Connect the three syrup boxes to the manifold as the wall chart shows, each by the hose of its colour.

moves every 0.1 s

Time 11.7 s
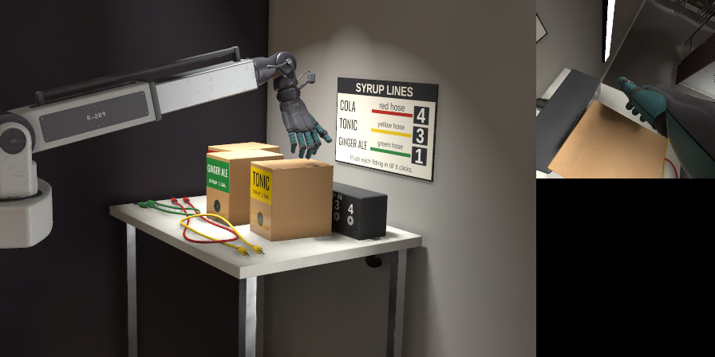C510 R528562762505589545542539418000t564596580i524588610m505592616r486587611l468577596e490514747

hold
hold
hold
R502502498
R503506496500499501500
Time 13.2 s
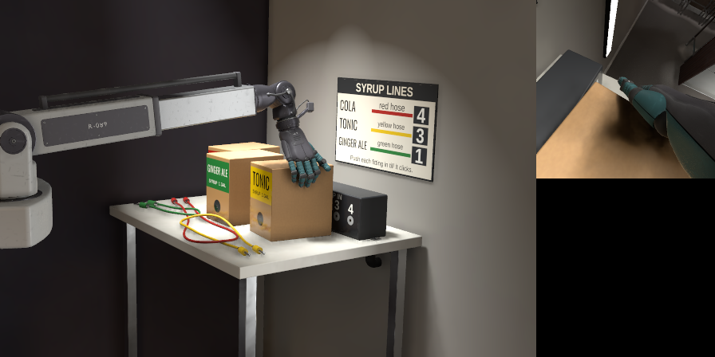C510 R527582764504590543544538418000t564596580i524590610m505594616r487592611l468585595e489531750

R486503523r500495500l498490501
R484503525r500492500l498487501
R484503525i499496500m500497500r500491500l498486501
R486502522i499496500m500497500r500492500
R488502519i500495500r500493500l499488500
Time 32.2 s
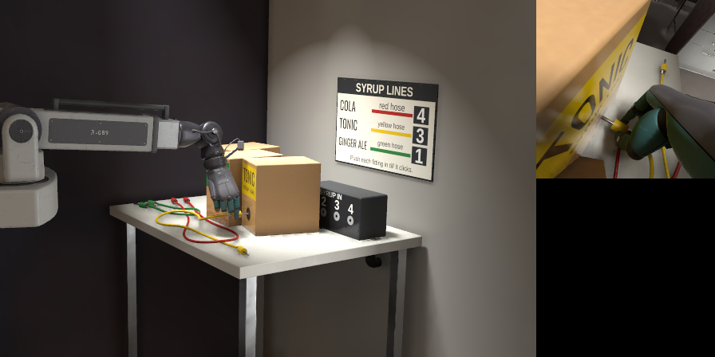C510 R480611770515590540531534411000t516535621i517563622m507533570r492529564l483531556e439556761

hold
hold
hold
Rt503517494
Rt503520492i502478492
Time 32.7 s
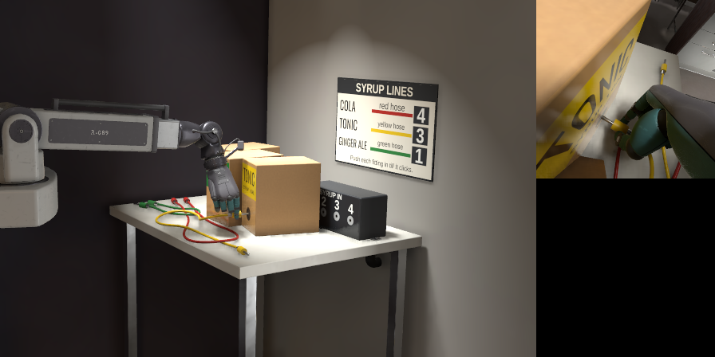C510 R480611770515590540531534411000t516535621i517562622m507533570r492529564l483531556e439556761

R502500500t503522490i503476491
R504500500t504524489i505475491
R506500501t504525489
R507500501
R507500502t505524489
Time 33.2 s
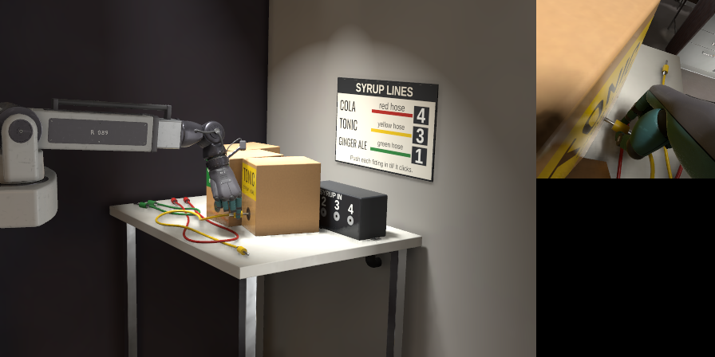C510 R482611771515590540531534411000t514536621i516562622m507533570r492529564l483531556e441556761

R506500502
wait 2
Rt505522490
R501501500t502511496i502488497r500500499
R499501499500500499500t499500500i500501500r500500501l501500500
R495501497501502497500t500499500r499500500l499500500
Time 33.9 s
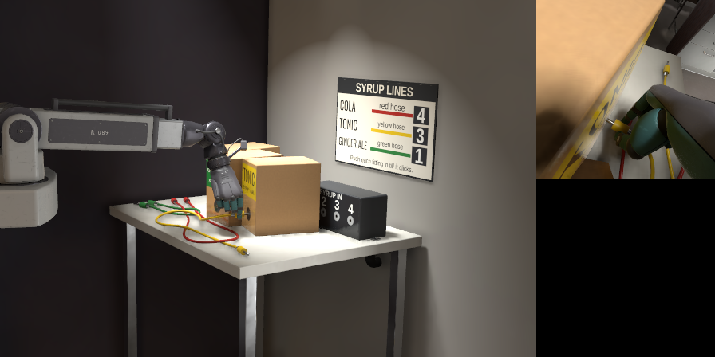C510 R482611771516590540531534411000t515535621i516564622m507533570r492529564l483531556e441556762

R490501496502503495500r500500499l499500500
R489501496502503494500t500499500i500500499r500500499l500500501
R492501496502503495500i500500499l501500500
R497501497i500501500
Rt500496500i500502501m500500506r500500503l500501504
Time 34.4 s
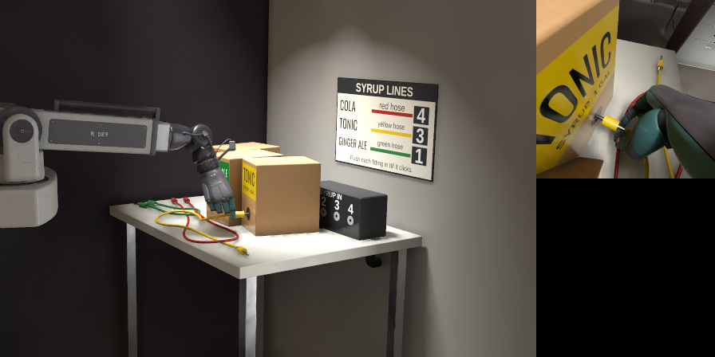C510 R478611769525587542530534411000t515534622i516565622m507533570r492529564l483531556e433557759

R501500499t500495500i500502501m500501505r499501510l500500507
Rm499502511l500501511
Rt500502500i499503500m499504513r499502510l500501511
Rt500505500i499499500
Rm500502505l500501504
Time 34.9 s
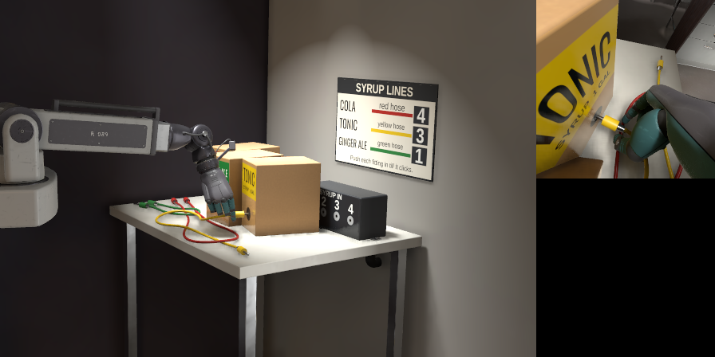C510 R478611769525587542530534411005t515532622i515568623m506536585r491531578l482532569e433557759

Rt500504500
Rt500503500i501496499
Ri501495499r500500499
Rt500503501i500498500
Ri500502501
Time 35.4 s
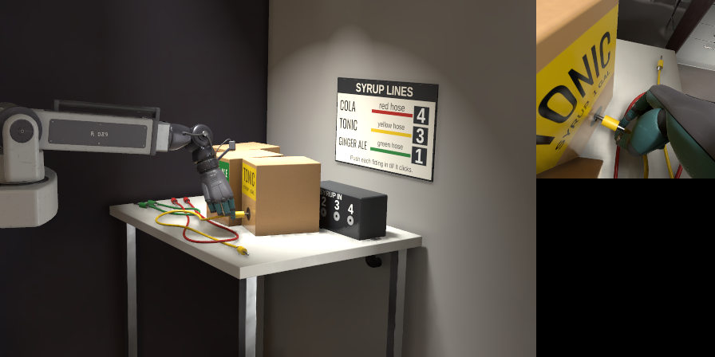C510 R478611769525587542530534411000t515537622i516563622m506536586r491531579l482532570e433557759

Rt500504500i500502500
Rt500505500i500498500
Rt500505500i500499500
Rt500500499i500501500
Ri500498500
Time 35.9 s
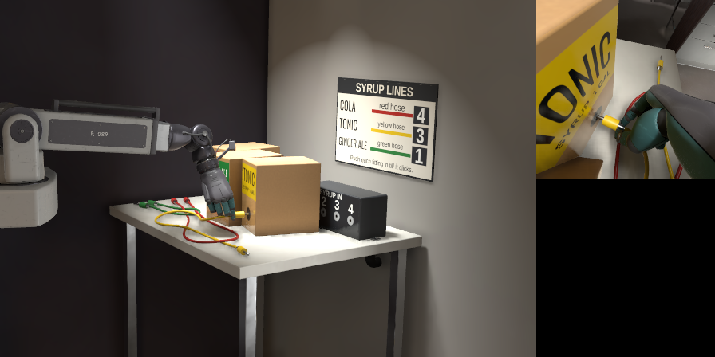C510 R478611769525587542530534411000t515539623i516564622m506537587r491531579l482532570e433557759

Ri501496499
Ri501495499
Ri499500500
Rt501509497i501494499m500499498r500500497l500500499
Rt502517493i502485496m500498496r500499496l501499497
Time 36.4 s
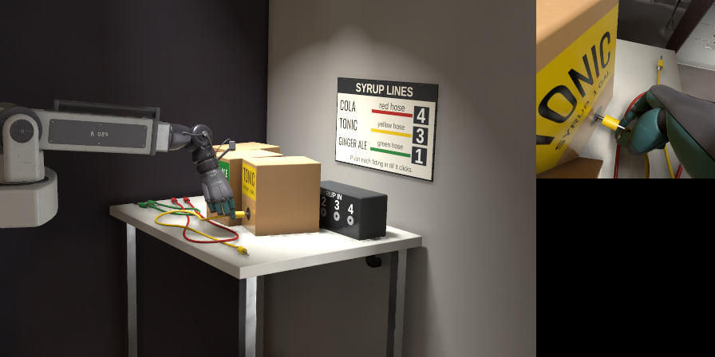C510 R478611769525587542530534411000t515539622i516561622m506536586r491531578l482532569e433557759

Rt502520491i503480494m500498496r500499496l502499496
R503500500500501500500t502521491i503479493m500498496r500499496l502500496
R504499502500502500500m500498496r500499496l502500496
R507499503499502500500m500498496r500499496l501499496
R509500504499502500500t503522490m500499496r500499496l500499496
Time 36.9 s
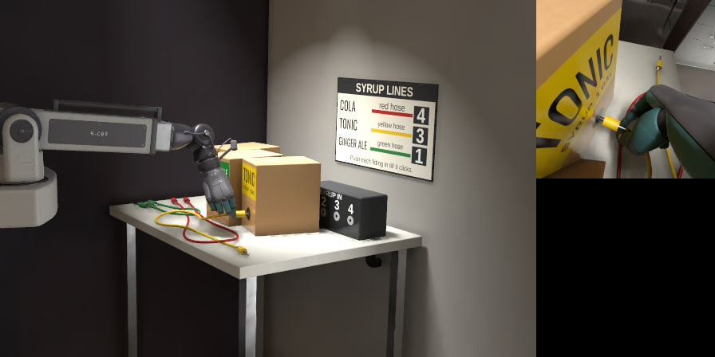C510 R479611770526588540527533410000t513540621i516559622m506534582r491530572l484530562e434557761

R510500504500502500500m500499496r500499496l500499496
R509500504m501499496r500499496
R508500504501500500500m501499496r500499496l501501498
R507501503i504479493m501499496r500500496
Rm500499496r500500496l500501499
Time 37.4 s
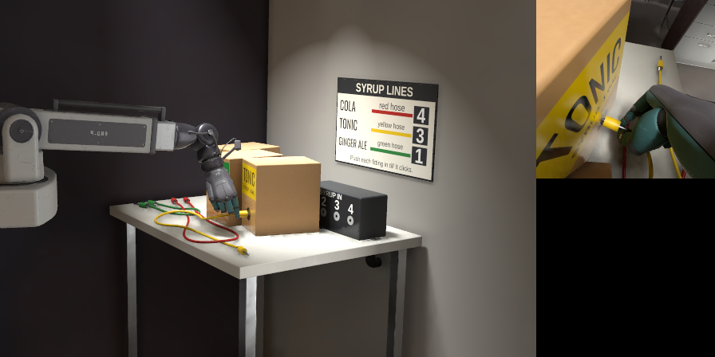C510 R481611771526588540525534409000t514540621i520559622m507534578r492529567l484531558e436557762

Rm500499496r500500496
Rm500499496
Rm500499496r500500497
Rm500499496
hold
R505500503
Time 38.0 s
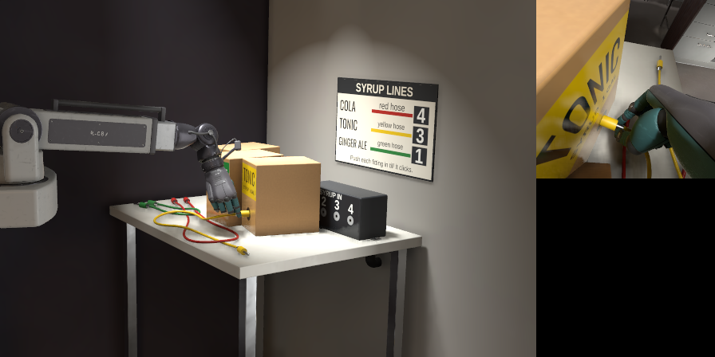C510 R481611770526588540525534409000t517540622i523559622m507533571r492528565l483531556e436557762

hold
R505500502
R504500501500498499500
R502500500500497499500
R502500500501497499500
hold
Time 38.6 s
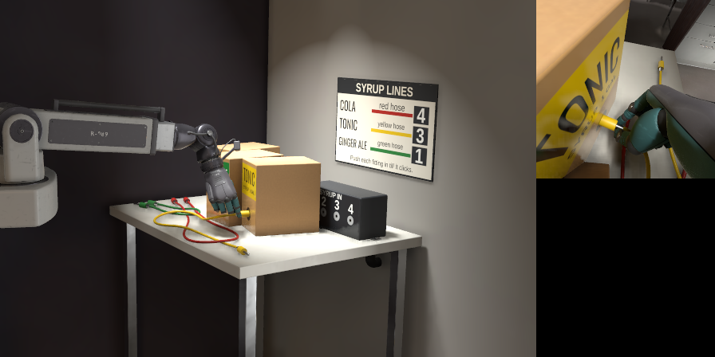C510 R481611770526588541527534410000t517539622i524558622m507533571r492528565l483531556e436557761

hold
R502500501500499499500
Rt499513495i495488496m500500505r500501502l500500502
Rt498497499i493501500m500502509r500502509l500500508
R502500500t498488500i494509501m499504514l499501510
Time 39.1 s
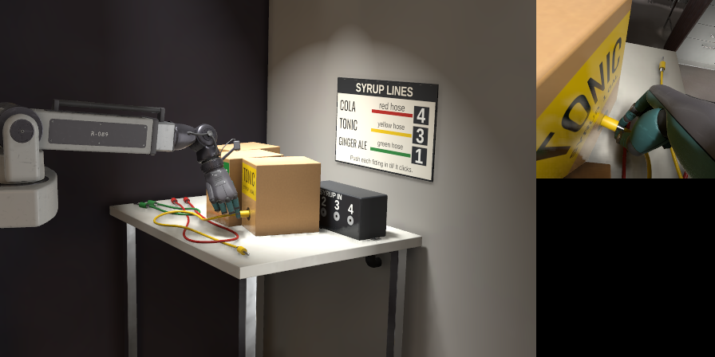C510 R481611770526587541528534410000t515537622i518560622m507534577r492530571l483531561e436557761

Rt499487499i497511501m499503511l499500507
Ri497509501m500502507r499501503
Rt500497500i499503500m500501503r499501503l500501502
Rr500501503l500501502
Rl500501502
R500500499r500500501l500501504
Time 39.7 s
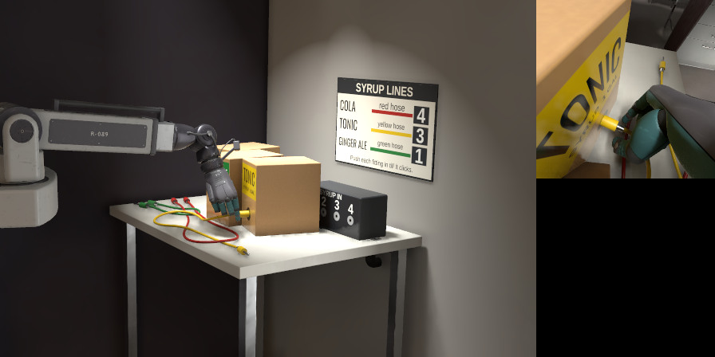C510 R481611770526587541528534410011t515526622i515569623m506537587r491531577l482532568e435557761

R500499499r500500501
R500497498l500500502
R500495497
R501491494500501500500
R502488490499503500500
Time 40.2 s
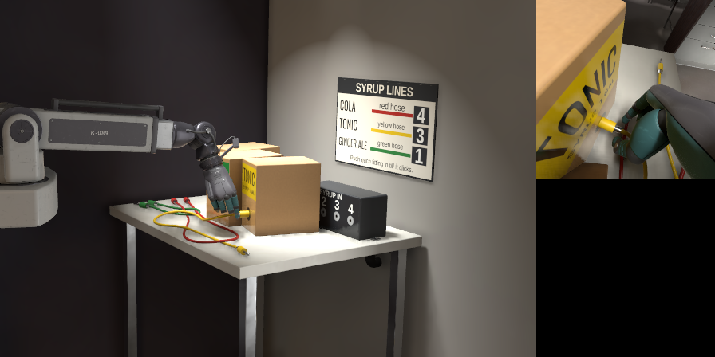C510 R481609769527587541527534410011t515526622i515569623m506537587r491531578l482532570e435555760

R502487486498507500500
R502487481498511500500
R503489477497515500500
R504492475496517500500
R504495474496517500500
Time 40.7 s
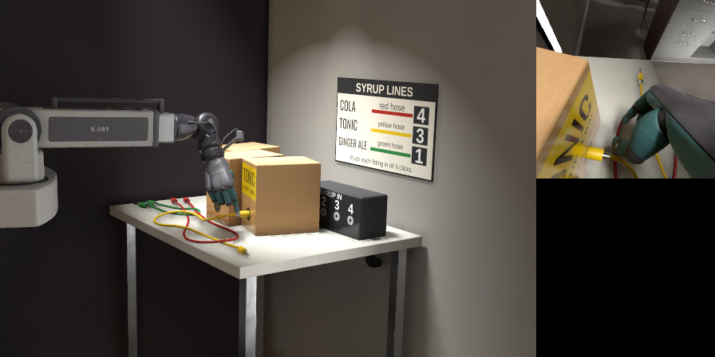C510 R481603759534589532510530405011t515526622i515569623m506537587r491531578l482532570e437551757

R504496473496518501500
R503497474496518502500
R504499473495518502500
R504501473496518501500
R504502474496518501500
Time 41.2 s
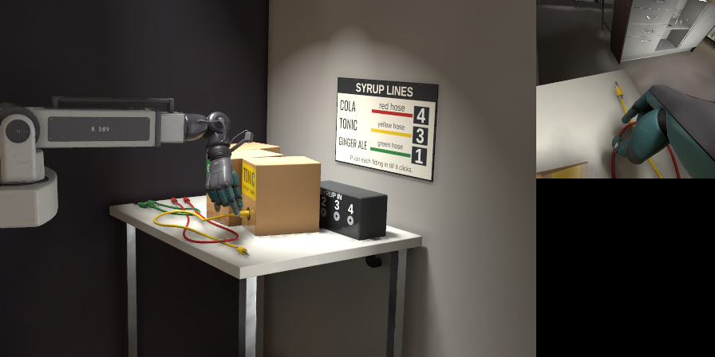C510 R483601743540591511473523406011t515526622i515569623m506537587r491531578l482532570e445550754

R504503474496518502500
R505504474497518503500
R505506475497518503500
R505509475497518503500
R504513476498518503500
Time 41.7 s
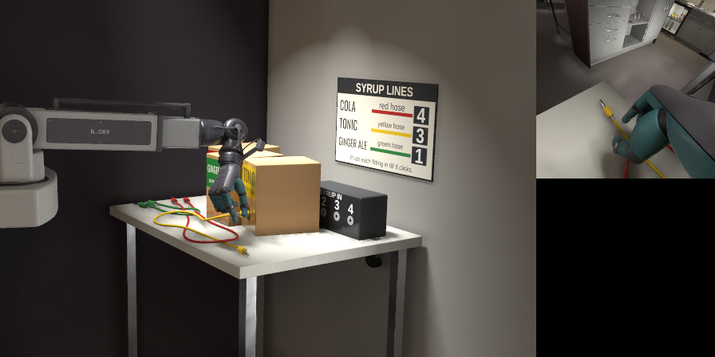C510 R485604729537593494445516418011t515526622i515569623m506537587r491531578l482532570e457554748

R504516477498518503500
R504517480498516502500
R503516484499513502500
R502512488499509502500
R502507493499506501500
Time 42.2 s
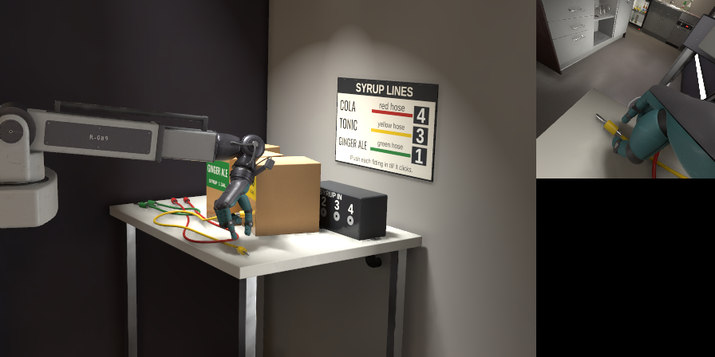C510 R486613718529594481422511438011t515526622i515569623m506537587r491531578l482532570e467561741

hold
R501501499
hold
hold
R502503497501500501500
R503506495
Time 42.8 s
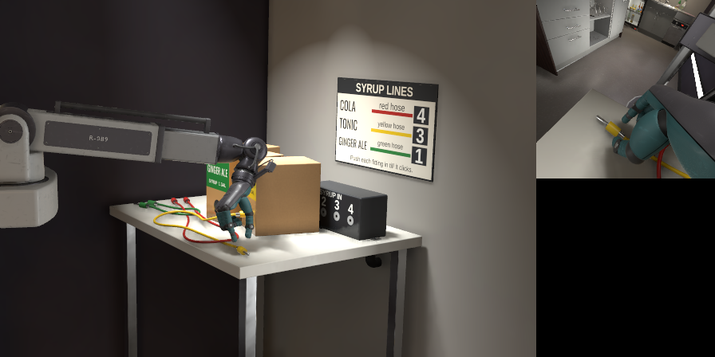C510 R486614717527594480421511440011t515526622i515569623m506537587r491531578l482532570e469563740

R503509494
R503511494
R502512496
R501511498
R500508500
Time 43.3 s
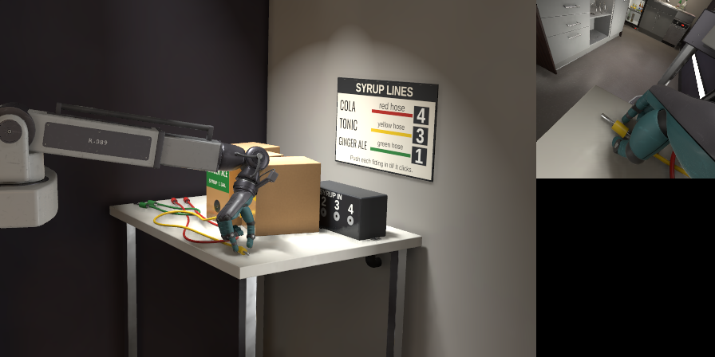C510 R487620714527594480420510440011t515526622i515569623m506537587r491531578l482532570e470567738

R500505500
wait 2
R501502499
R501504500
hold
Ri499501500
